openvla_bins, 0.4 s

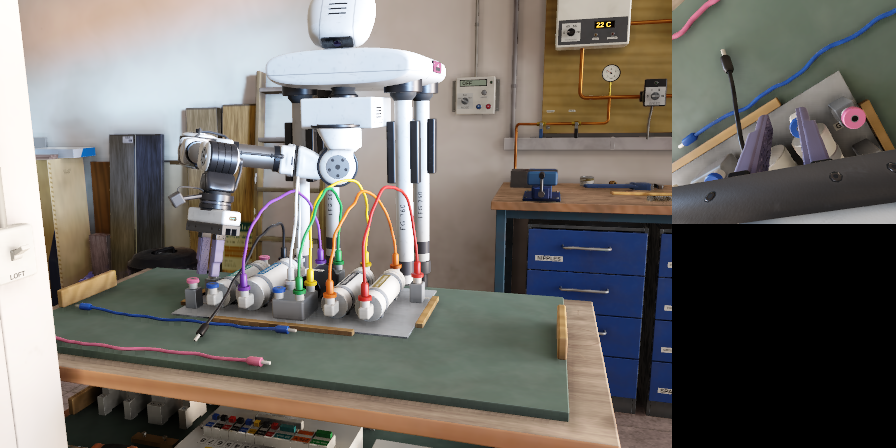R -256 91 1236, -11 99 0, -78 -8 62, 26. Base. Camera 429, -2 -98 -18

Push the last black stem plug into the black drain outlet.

141 145 88 96 89 144 61 128 128 128
